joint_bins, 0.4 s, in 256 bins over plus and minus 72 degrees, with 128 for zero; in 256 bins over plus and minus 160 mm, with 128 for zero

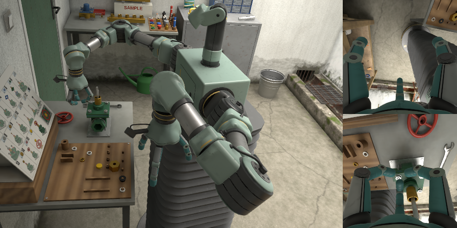R joints 95 60 -103 101 -119 97 -32, 482 -361 158, 0 0 -100, -73 -69 0, 22, tips 0 -19 132, 16 10 133, -16 9 133. L joints 120 68 -81 137 -105 134 -35, 280 298 366, 0 0 -100, 50 -87 0, 142, tips 0 82 147, 71 -41 147, -71 -41 147. Torso joints 411. Base. Camera 487 890 967, -29 -77 -57, -95 29 9

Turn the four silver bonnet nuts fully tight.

123 134 126 142 124 121 141 39 128 128 128 128 128 128 128 128 128 129 128 128 127 128 129 127 255 128 128 128 128 128 128 128 128 128 125 128 128 128
